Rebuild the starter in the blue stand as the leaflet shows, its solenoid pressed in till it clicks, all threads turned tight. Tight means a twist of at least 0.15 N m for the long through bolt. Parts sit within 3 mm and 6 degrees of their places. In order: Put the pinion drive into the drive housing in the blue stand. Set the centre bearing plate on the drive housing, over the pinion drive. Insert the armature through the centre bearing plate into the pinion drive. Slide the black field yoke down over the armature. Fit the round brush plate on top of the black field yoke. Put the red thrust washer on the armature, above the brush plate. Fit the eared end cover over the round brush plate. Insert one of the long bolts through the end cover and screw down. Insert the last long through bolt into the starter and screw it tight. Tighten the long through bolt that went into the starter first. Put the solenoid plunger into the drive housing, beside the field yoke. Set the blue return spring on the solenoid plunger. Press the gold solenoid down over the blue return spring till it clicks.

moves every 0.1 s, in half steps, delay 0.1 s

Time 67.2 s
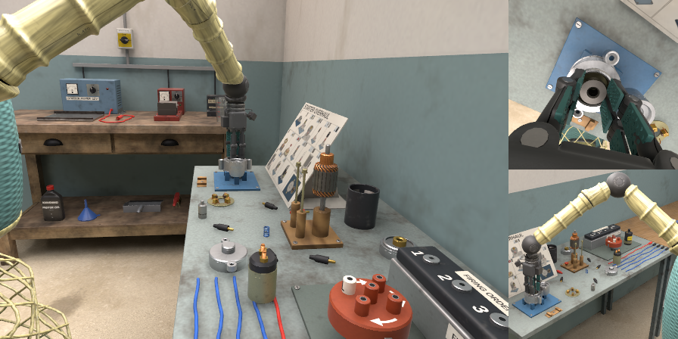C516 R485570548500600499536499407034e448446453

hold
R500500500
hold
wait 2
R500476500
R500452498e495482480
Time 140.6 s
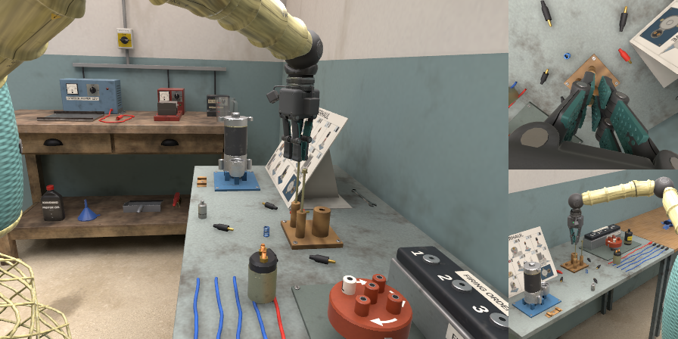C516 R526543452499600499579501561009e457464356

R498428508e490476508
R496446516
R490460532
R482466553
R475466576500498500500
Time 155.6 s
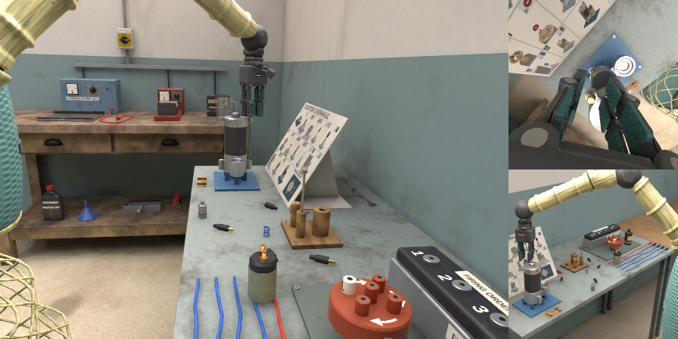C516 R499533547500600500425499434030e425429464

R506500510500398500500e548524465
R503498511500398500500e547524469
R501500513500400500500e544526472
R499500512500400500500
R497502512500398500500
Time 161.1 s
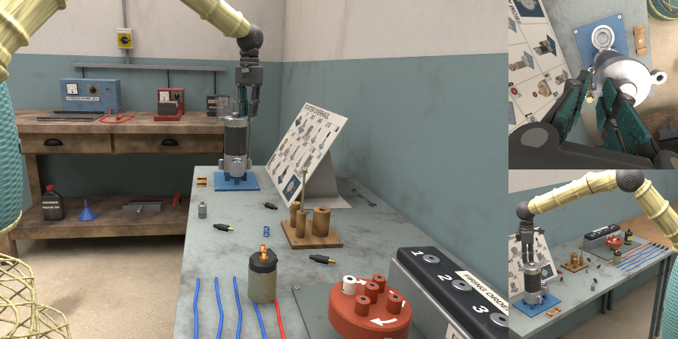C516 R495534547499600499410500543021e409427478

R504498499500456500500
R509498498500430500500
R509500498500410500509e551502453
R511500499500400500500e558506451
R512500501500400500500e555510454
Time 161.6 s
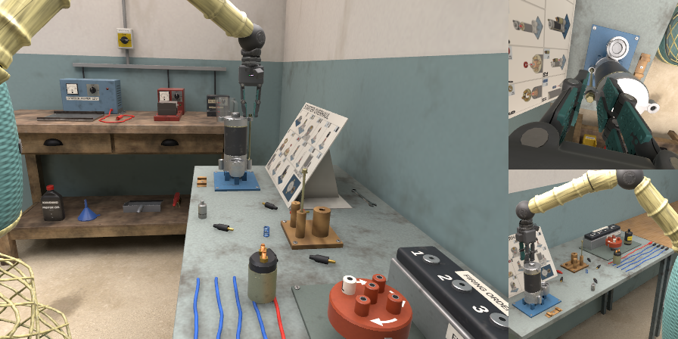C516 R497533546499600499401499485030e417427470

R509500504500398500500e554514458
R508500508500400500500e551518461
R506500510500400500500e550522463
R506500510500398500500e548524465
R504500509500400500500e545524468
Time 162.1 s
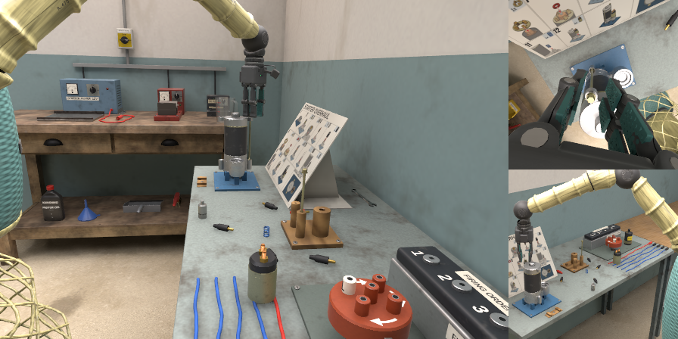C516 R500533548500600499455499411030e431431459

R501500511500400500500e544526472
R499500512500398500500e542526473
R497500512500398500500e539528475
R495498511500398500500e537528476
R493500511500398500500e534528478
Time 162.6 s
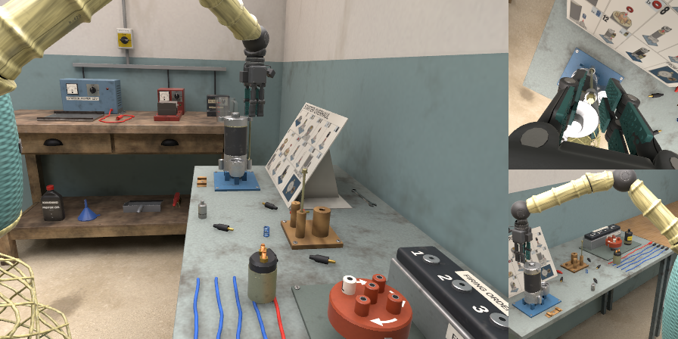C516 R500533551500600499547500412030e442438452

R492500508500400500500e532526479
R490502506500400500500e530528479
R489500503500400500500e529528476
R487500503500400500497e528528478
R487500501500398500500e528526478
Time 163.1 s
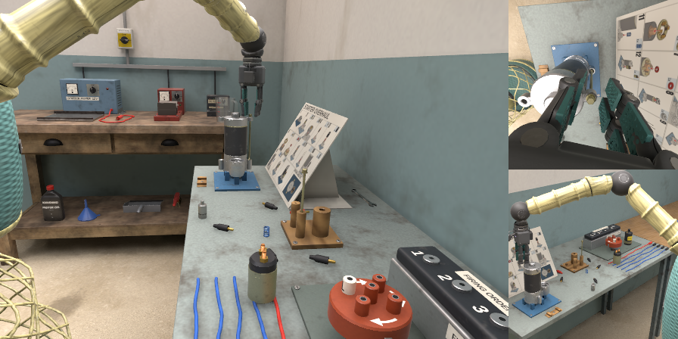C516 R498533553500600500599500487030e451446446

R488502499500402502493e526526480
R490502498500420500500e521522483
R494500499500442500500
R496498499500470500500
hold
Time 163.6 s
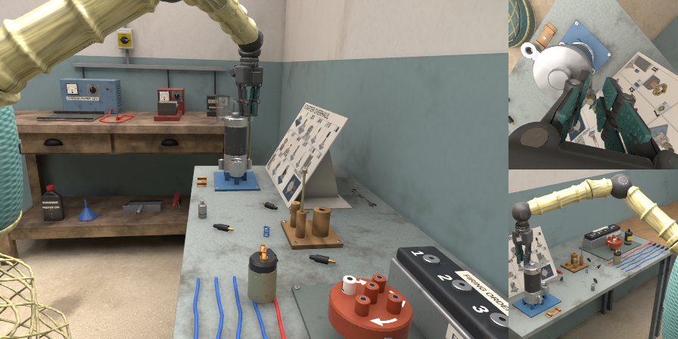C516 R495534552499600500583501556021e457452441

hold
R500500500500500500500
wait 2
R500500500500502500500
R500500500500504500479
hold
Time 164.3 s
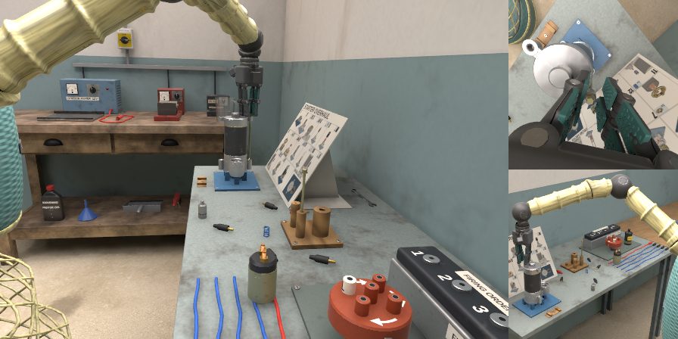C516 R495534552499600500583501556021e457452440

hold
hold
R500500500500504500500
R501500502500522500500
R505500503500542500500
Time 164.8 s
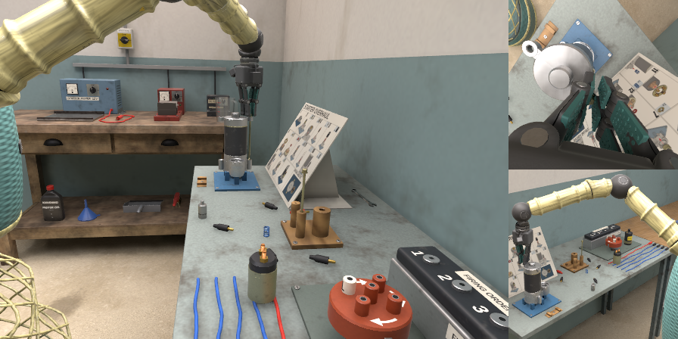C516 R495534552499600500584501554009e457452441

R507500504500568500500
R510500502500590500500e481480518
R510500500500600500500e479478519
R511500499500602500500e474474520
R511500497498600500500e472474522
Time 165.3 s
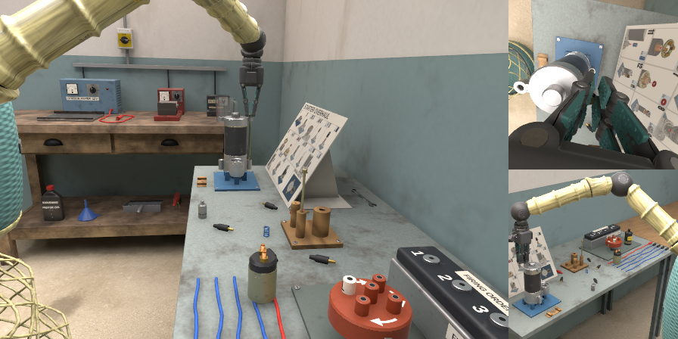C516 R498534553499600500598501480009e451446446

R510500494498600500500e469474523
R508500492498600500500e467472523
R506500491498600500500e465472524
R504500491498600500500e463470524
R502500490498600500500e461472525
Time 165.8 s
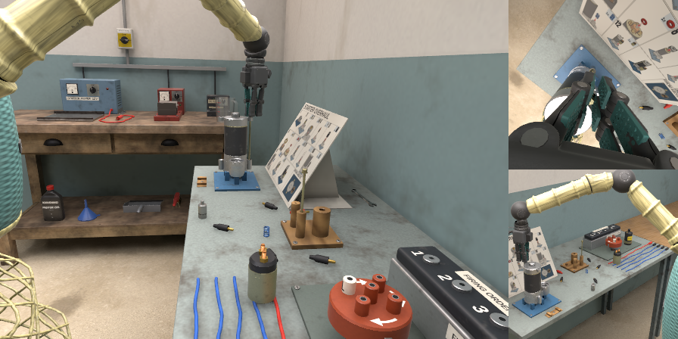C516 R500534551499600500542501409009e442438451

R499500489498600500500e458472527
R497500489498600500500e455474530
R494500490498600500500e454474534
R494500490498600500500e452476535
R492500492498600500500e451478539
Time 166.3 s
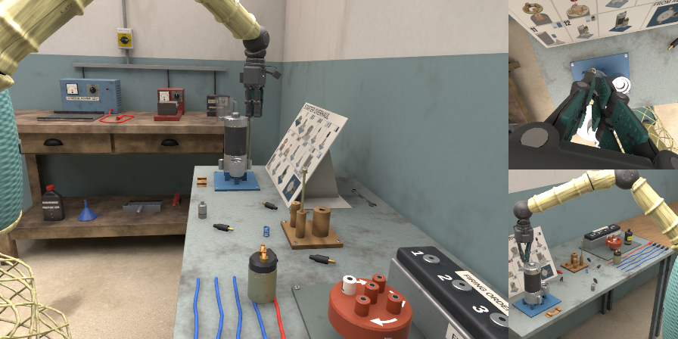C516 R500534548499600500459500409009e433432457

R489500493498600501500
R489500495498600501500
R488500497498600500500
R487500501498600500500e447492546
R487500501500596500500
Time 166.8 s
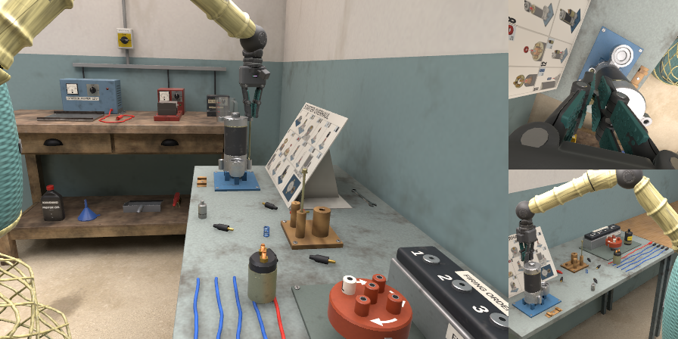C516 R498534546499600500402499480009e419428468

R491500504500580500500
R493500504500558500500
R495500503500530500500
R498500501500510500512
hold
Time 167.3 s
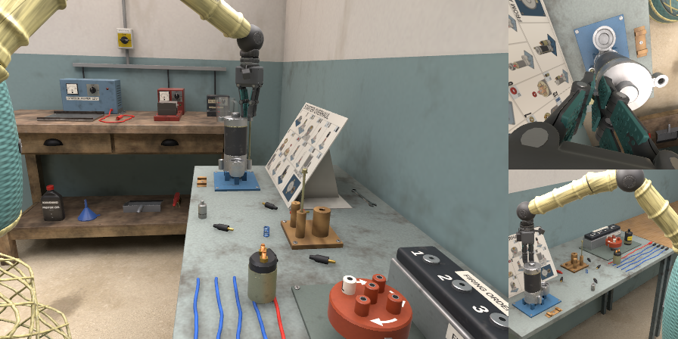C516 R496534546499600500409500543009e410427477

hold
hold
R500498500500494500500
R502498499500478500500
R504498499500456500500
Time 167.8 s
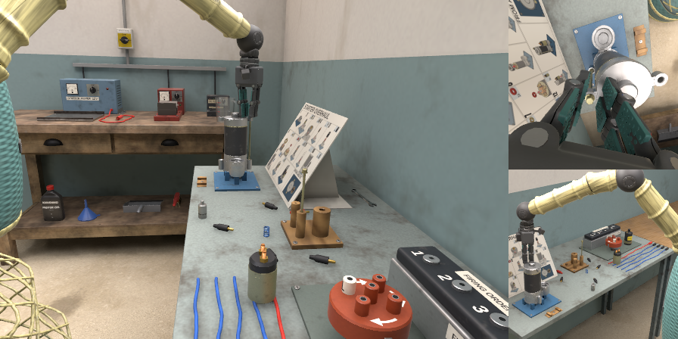C516 R495534547499600500409499542021e410427477

R509498498500430500500e540500463
R511500499500410500509e553504454
R511502499500402500500e555508452
R510502502500398500500e555512454
R509498506500398500500e552514457
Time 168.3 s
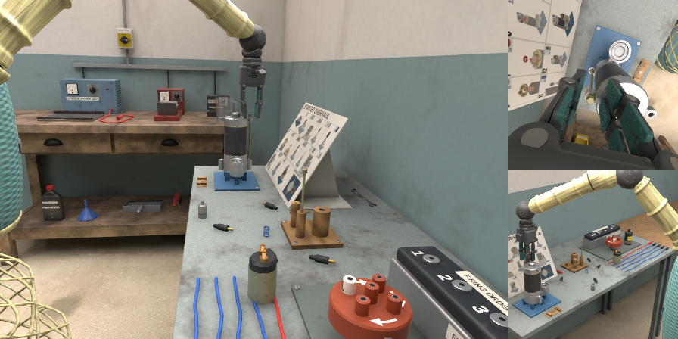C516 R498534546499600500403499475030e420428467

R509498506500398500500e551518459
R508500508500400500500e550522463
R506500510500400500500e548524465
R503500511500400500500e545524468
R501500511500400500500e542526471
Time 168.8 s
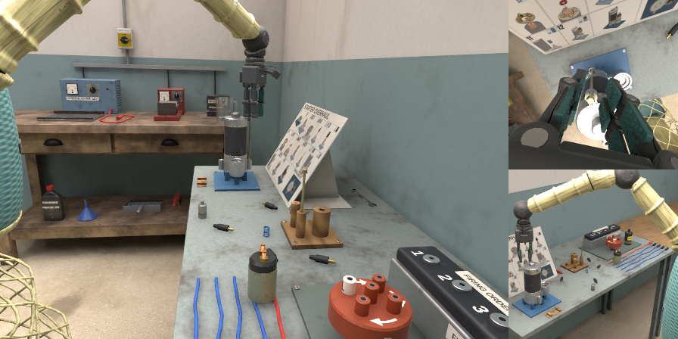C516 R500534548499600499464499407030e434433457

R499500512500398500500e542528473
R497500512500398500500
R495500511500400500500
R491500510500398500500
R492500508500398500500e535530476
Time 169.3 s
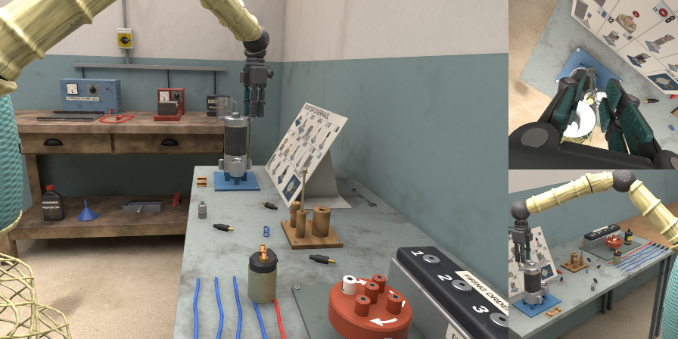C516 R500534551500600499555500416030e444440450

R490500506500400500500e535532474
R491500504500400500500
R487500503500398500497
R487500501500398502500
R488502499500402502495e528530478
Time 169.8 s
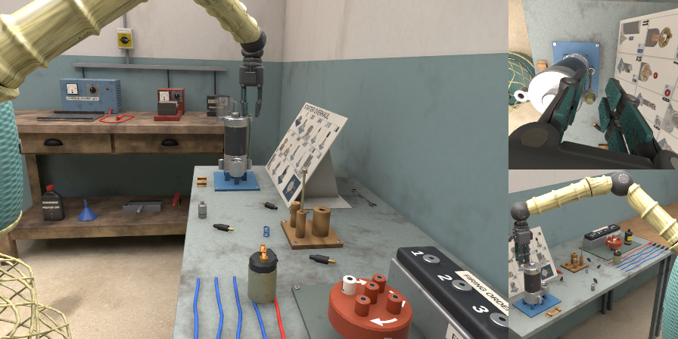C516 R497534553500600500600500496027e452447445

R492502498500422500500e524526479
R493500496500442500500
R496498499500468500500
R498498501
hold
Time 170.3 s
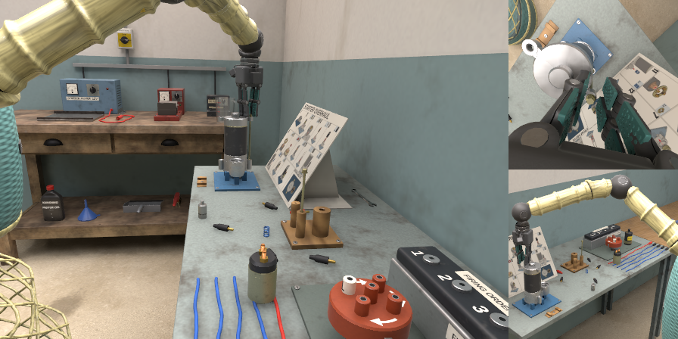C516 R495534552499600499582501557021e457452440

hold
R500500500500500500479
hold
hold
hold
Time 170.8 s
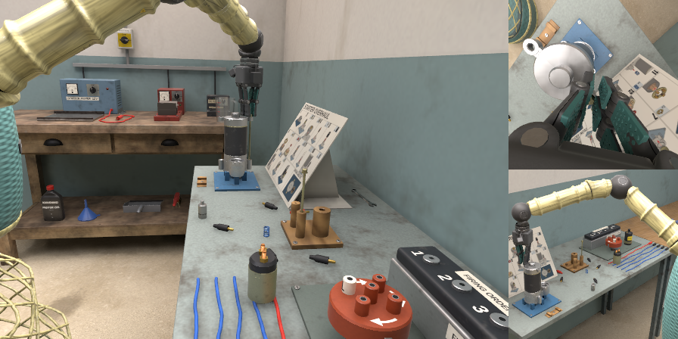C516 R495534552499600499582501558009e457453441

R500500500500506500500
R501500502500526500500
R505500503502550499500
R508500502500574498500e484482513
R510500502500592500500
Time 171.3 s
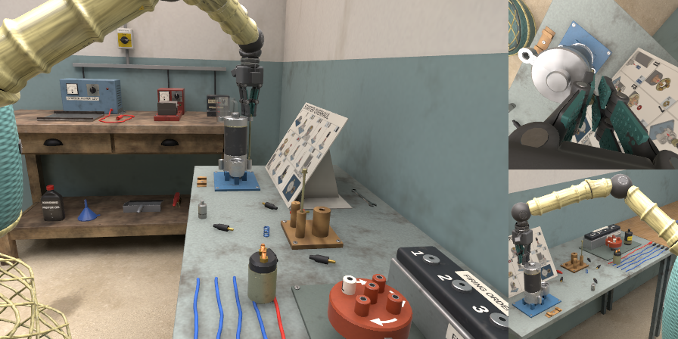C516 R496534552499600500591501541009e456451442

R510500500500598500500
R511500499500600500500
R509500496498600500500e472474522
R508500494498600500500e472476520
R508500492498600500500e468474521
